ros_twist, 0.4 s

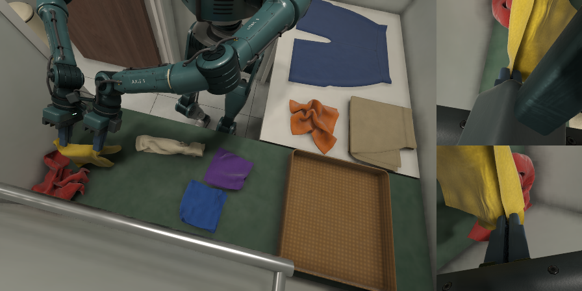R 645 -214 921, 71 2 -70, 68 22 70, 2. L 609 -104 935, 72 -6 -70, -69 -22 -69, 2. Base. Camera 635 302 1530, -33 -13 -93, -48 88 5

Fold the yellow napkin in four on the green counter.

right_twist: {linear: {x: -0.058, y: -0.013, z: -0.025}, angular: {x: 0.01, y: -0.01, z: 0.00}}
right_gripper: {position: 0.000}
left_twist: {linear: {x: -0.056, y: -0.014, z: -0.024}, angular: {x: 0.01, y: -0.01, z: 0.00}}
left_gripper: {position: 0.000}
cmd_vel: {linear: {x: 0.000, y: 0.000}, angular: {z: 0.000}}
